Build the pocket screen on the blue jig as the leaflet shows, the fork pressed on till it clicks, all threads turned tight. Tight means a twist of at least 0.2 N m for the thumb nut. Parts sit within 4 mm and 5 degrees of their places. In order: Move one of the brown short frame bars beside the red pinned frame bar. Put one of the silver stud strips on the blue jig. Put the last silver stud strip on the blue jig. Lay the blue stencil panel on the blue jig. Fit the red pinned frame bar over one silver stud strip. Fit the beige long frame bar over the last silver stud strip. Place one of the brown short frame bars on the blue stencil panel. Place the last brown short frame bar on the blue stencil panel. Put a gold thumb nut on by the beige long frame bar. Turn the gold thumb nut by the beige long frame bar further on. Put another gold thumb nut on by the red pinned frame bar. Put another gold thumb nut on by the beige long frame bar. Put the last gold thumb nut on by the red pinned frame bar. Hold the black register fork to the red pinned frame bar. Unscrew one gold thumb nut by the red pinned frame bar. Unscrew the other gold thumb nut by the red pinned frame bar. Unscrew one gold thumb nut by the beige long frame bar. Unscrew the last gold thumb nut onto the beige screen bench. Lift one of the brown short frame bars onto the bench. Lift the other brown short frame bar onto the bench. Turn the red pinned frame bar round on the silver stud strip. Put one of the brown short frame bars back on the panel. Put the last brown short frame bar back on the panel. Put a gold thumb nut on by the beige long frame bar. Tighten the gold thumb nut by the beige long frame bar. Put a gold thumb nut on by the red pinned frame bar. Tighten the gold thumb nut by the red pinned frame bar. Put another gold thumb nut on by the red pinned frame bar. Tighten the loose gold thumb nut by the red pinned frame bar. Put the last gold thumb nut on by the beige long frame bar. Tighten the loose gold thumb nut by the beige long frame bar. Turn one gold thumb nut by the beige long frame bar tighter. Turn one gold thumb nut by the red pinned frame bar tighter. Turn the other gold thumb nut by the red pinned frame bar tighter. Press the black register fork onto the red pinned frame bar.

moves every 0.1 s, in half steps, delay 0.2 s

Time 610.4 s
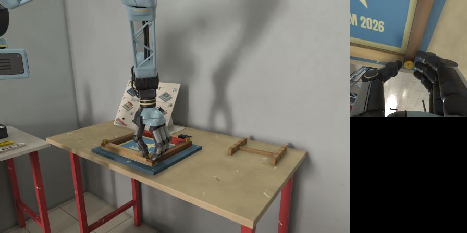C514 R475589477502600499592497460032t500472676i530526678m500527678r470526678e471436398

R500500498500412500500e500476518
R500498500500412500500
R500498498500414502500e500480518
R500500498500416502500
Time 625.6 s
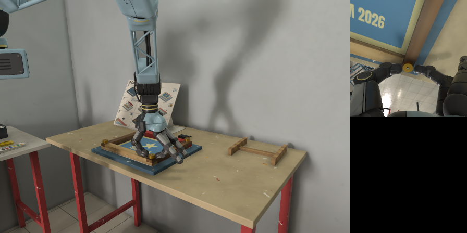C514 R475594476500600500593501463026t500474658i530624657m500523660r470625657e471444393

Rm500498500
Rt500504497i500498502m500491495r500498502
Rt500512494i500493506m500481489r500494505
Rt500519490m500473482r500493506
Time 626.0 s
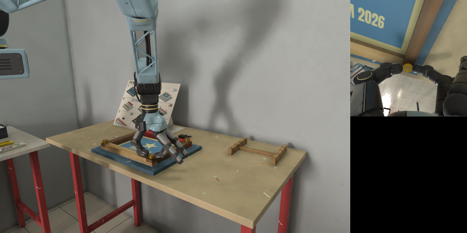C514 R475594476500600500593501463022t500474658i530624657m500519661r470625657e471444393

Ri500492506r500493506
Rt500518491i500492506m500472483r500492506
Ri500492506m500472482r500492506
Ri500492505r500492506
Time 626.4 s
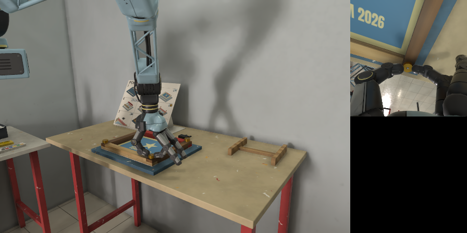C514 R475594476499600500593501462017t500477657i530617663m500517659r470618663e471444393

Ri500492505r500492505
Ri500492505
R498500500500514500500i500492505r500497502
R496500500500534500500i500492505r500496502
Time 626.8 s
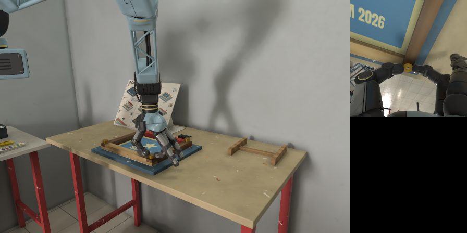C514 R475594476499600500593501462017t500477657i530607670m500517660r470607670e471444393

R496500500500546500500e497516488
R496500500500550500500
R496502500500550500500r500497502
R498502500500550500500m500471481r500496502e497516490
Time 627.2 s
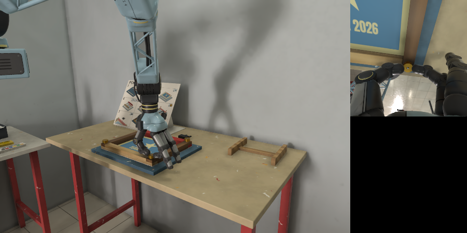C514 R475594476499600500579501438017t500478657i530598675m500518660r470602673e470446391

R498500502498550500500e497520488
R498500502500550498500r500499500
R498502502500550498500r500499500
R498502500500548500500r500498500
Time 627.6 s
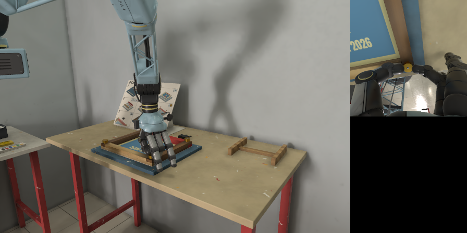C514 R475594476499600500556500417017t500478657i530598675m500518660r470598675e470448389

R498502500500548500500e496520485
R498502500500550500500r500497501
R498500500500550500500
R498502502500550500500e496518485
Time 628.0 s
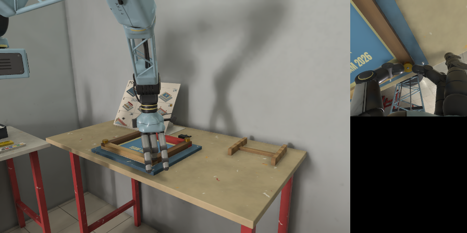C514 R475594476500600501525501403017t500478657i530598675m500518660r470596675e469451386

R498502502500548500500
R498500500500548500500e495524489
R500502500498548500500
R500502500500550500500
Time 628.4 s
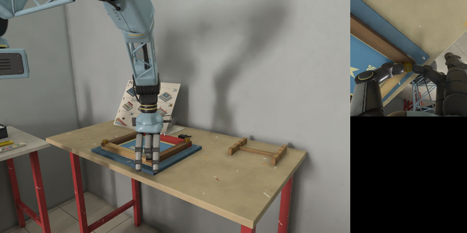C514 R475594476500600501490501400017t500478657i530598675m500518660r470595676e468455383

R500502500500550500500e495522489
R500502500500550500500
R500502500500548500500
R500502500500548500500e493524487
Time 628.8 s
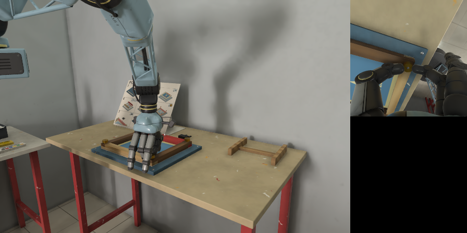C514 R475594476500600501457500410017t500478657i530598675m500518660r470595676e467459381

R500500500498548500500
R500500500498550500500
R500502500500550500500e497524492
R500502500500550498500
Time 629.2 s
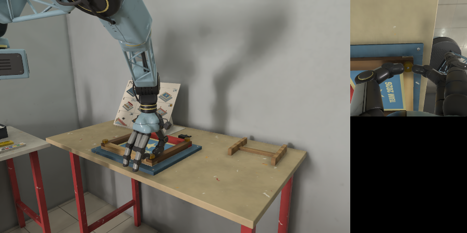C514 R475594476500600500429500430017t500478657i530598675m500517660r470595676e466463378

R500502500500548500500e493526489
R502502500500548500500
R502502500500550500500
R500502500500550500500e491528487
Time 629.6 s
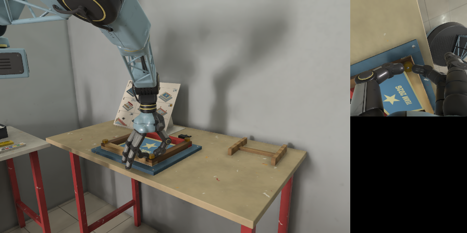C514 R474594476500600500409500458017t500478657i530598675m500517660r470595676e465467376

R502502500500550500500
R500502500500548500500
R502502500500534500500
R502502500500516500500
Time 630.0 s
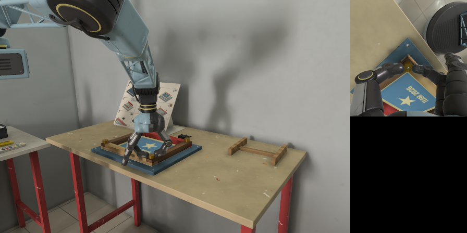C514 R474594476500600500400500492017t500478657i530598675m500517660r470595676e463472373

hold
R500500500500500500500
hold
hold
hold
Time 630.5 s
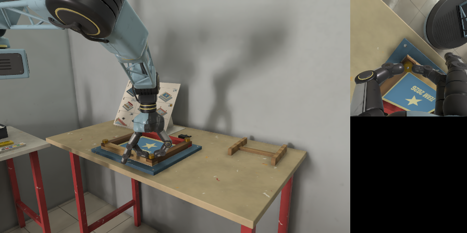C514 R474594476501600500400501502017t500478657i530598675m500517660r470595676e463473373

hold
R500502498500506500500
R500502498500512502500
R500502498500516502500
R500502498500514500500
R500502498500510500500
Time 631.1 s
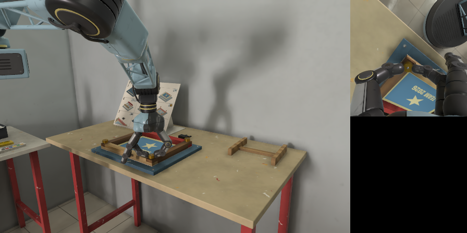C514 R474594476500600500400500508017t500478657i530598675m500517660r470595676e463473373

hold
hold
R500500500500500500500
hold
hold
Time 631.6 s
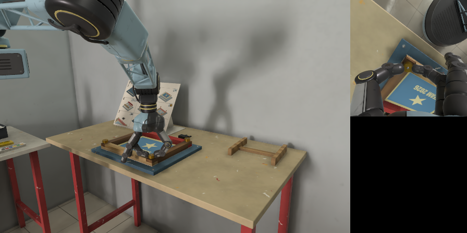C514 R474594476500600500401500511017t500478657i530598675m500517660r470595676e462474373

hold
Rt500515492m500475484
Rt500506497m500488494
Rt500499500m500499500
Rm500501500
Rt500499500
Rt500499500m500501500
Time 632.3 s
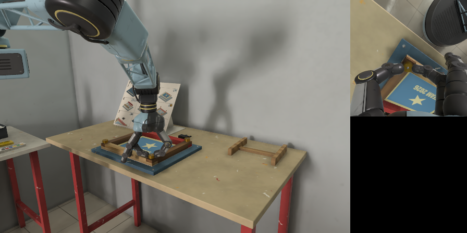C514 R474593476500600500401500511018t500477657i530598675m500518661r470595676e462474373

Rt500497500m500502500
Rt500493501i500506497m500507500r500507497
Rt500490501i500515491m500510499r500518490
Rt500495500i500519487m500507499r500520489
Rt500499500i500517488m500503500r500518488
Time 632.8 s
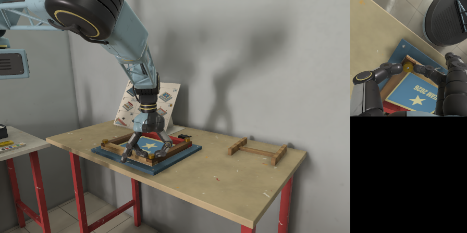C514 R474594476500600500401500511027t500473658i530601674m500523661r470598675e462474373

Ri500512490r500513490
Ri500508493m500499500r500509492
Ri500505496
Ri500504497r500504497
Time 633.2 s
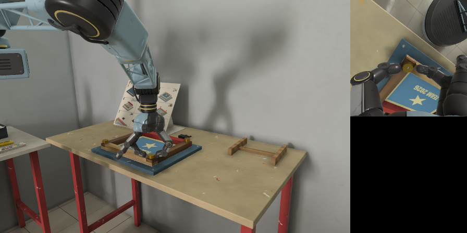C514 R474594476500600500401500511035t500470657i530620661m500528660r470619661e462474373

hold
hold
R498482500500502500500
R494464503500498500500
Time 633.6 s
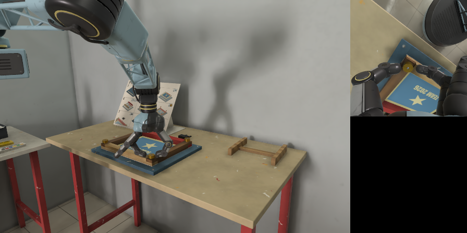C514 R474594476500600500401500511034t500470658i530624658m500527660r470625656e462474373

R474452519500482500500
R451454539500464500500e519468528
R433468555500446500500i500502498e528478550
R427486560500436500500e535486563
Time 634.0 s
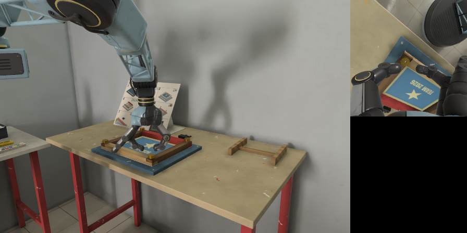C514 R471587478500600500400500504034t500470658i530623658m500527660r470625657e463469373

R427500558500432502500e536492567
R433502555500432502500e534494568
R438500551500432502500e532494572
R440498547500434500500e530490574
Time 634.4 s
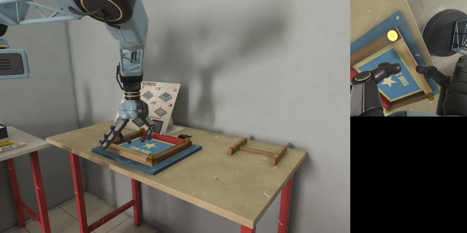C514 R455584491500600500411500455034t500470658i530623659m500527660r470625657e471465388

R440498547500434500500e528492572
R440500547500432500500
R440500547500432502500
R438500547500432502500e522490589
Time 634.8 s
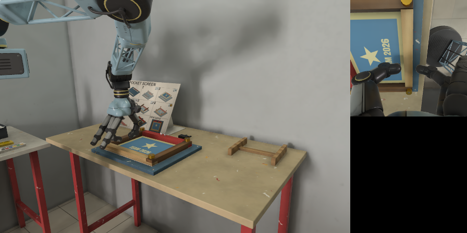C514 R444584500501600500437500422034t500470658i530623659m500527660r470625657e476464399

R436500551500434502500e519498593
R433500553500434500500e519498595
R431504554500436500500e516498605
R431512554500440502500e509510608
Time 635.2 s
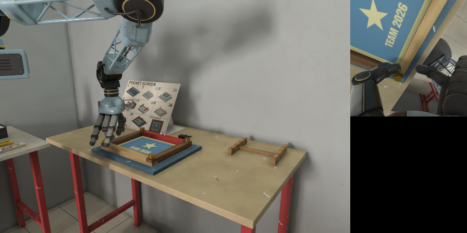C514 R432584510500600500480500402034t500470658i530623659m500527660r470625657e481462417

R445530544500452502500
R464544528500464502500
R482544512502480500500
R494536503502492500500
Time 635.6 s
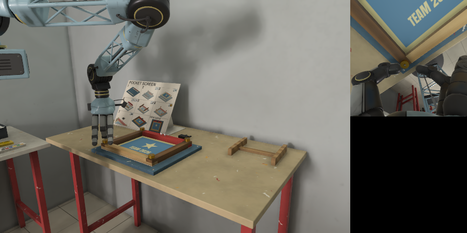C514 R419588519500600499519499402034t500470658i530623659m500527660r470625657e483464438

R498520500
hold
R500500500
hold
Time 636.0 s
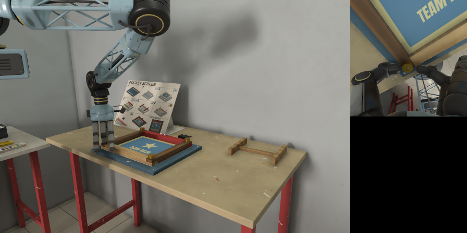C514 R418594520500600500525500403034t500470658i530623659m500527660r470625657e483469443

hold
Rt500503500i500502498m500497500
Rt500505500m500495500
Rm500495500
Rt500504500m500495500
Rt500498500m500495500
Rm500495500
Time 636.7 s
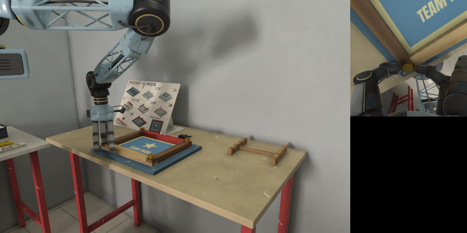C514 R418594520500600500525500403027t500473658i530622659m500523660r470625657e483469443

Rm500495500
Rt500504498i500502498m500495497r500499501
Rt500511495i500499501m500485491r500496504
Rt500515493i500494505m500481488r500491507
Ri500492507m500481489r500491507
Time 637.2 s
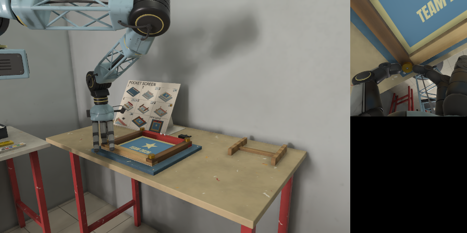C514 R418594520500600500525500403023t500472658i530622660m500518660r470625657e483469443

Rt500514494i500491507m500479489r500492506
Ri500492506r500492506
Rt500512495i500494504m500481490r500492505
Rt500509497i500495503m500486493r500492505
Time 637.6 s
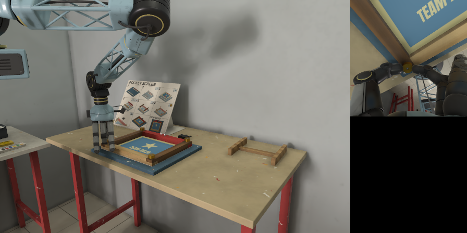C514 R418594520500600500525500403019t500475657i530614666m500518659r470615664e483469443

R500500500500506500500t500508497i500498501m500487493r500492505
R498500502500534500500i500497502r500492505e500528482
R496500502500564500500i500496502r500492505
R498500502500582500500t500509496m500485492r500495503e496562461
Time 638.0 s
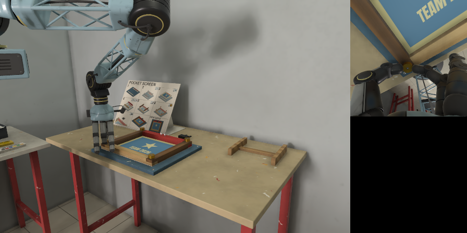C514 R418594520500600500522500402019t500475657i530607671m500518660r470605671e483471442

R498500502500586498500t500511495i500498501m500482490
R498500502500588498500t500513494i500497501m500480489e492566463
R498502500500588500500t500514493i500497502m500477486
R498500500500586500500t500516491m500475484e486566466
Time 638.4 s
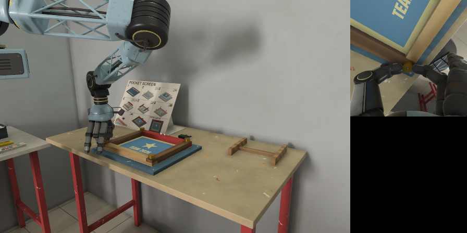C514 R417594521500600500473500404019t500476657i530603673m500518660r470599675e482480436

R498500500500586498500t500518490i500497501m500472482
R498500500500586498500i500499500e484564468
R498500500500586500500t500517491
R500502500500582500500i500497501
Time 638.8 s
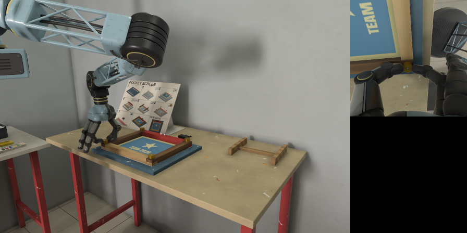C514 R417594521500600500422500437018t500476657i530600675m500517659r470599675e480493429

R500502500500576500500e495516491
R500502500500574498500
R500502500500574498500e498506500
R498502498500576500500e498506498
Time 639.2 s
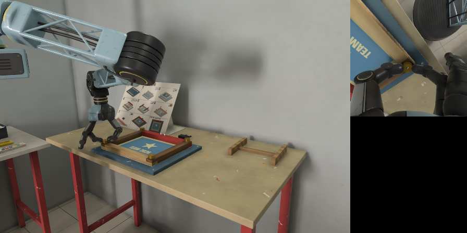C514 R417594521500600500400500490017t500476657i530597675m500517660r470599675e477502424

R500502498500574500500e502494502
R498502498500568500500e504490502
R498502498500542500500
hold
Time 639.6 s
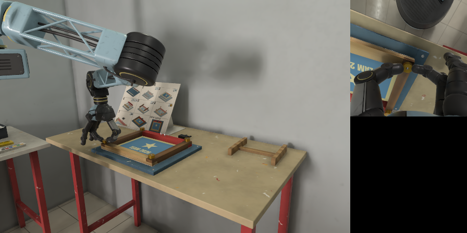C514 R417594521500600500409500542017t500476657i530596676m500517660r470599675e477503424

hold
R500500500500500500500
hold
hold
